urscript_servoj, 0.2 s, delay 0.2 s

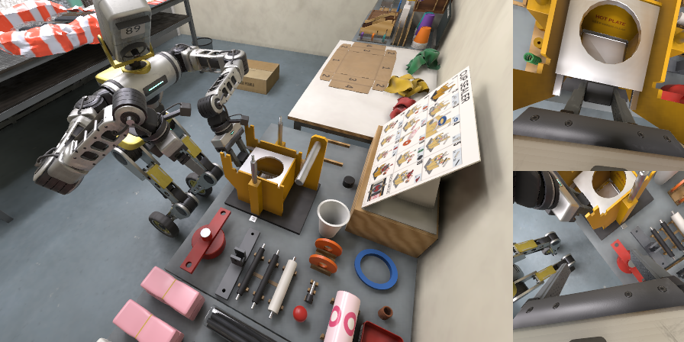R joints 93 53 -58 92 104 -104 -23, 466 -244 283, 14 34 -93, 92 -40 0, 110. L joints 97 1 -92 79 72 -86 81, 515 -67 142, 43 2 -90, 3 -100 0, 44. Torso joints 259. Base. Camera 877 -560 749, -35 57 -74, 87 48 -5
servoj([1.6248, 0.9337, -1.0162, 1.5988, 1.8069, -1.8212, -0.3968]) # right
rq_move(0) # right
servoj([1.6945, 0.0139, -1.5994, 1.3756, 1.2591, -1.4964, 1.4088]) # left
rq_move(154) # left
set_torso([0.259])
set_base([0.000, 0.000, 0.0000])

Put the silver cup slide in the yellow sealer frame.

servoj([1.6950, 0.0144, -1.5976, 1.3719, 1.2599, -1.4969, 1.4041]) # left
rq_move(112) # left
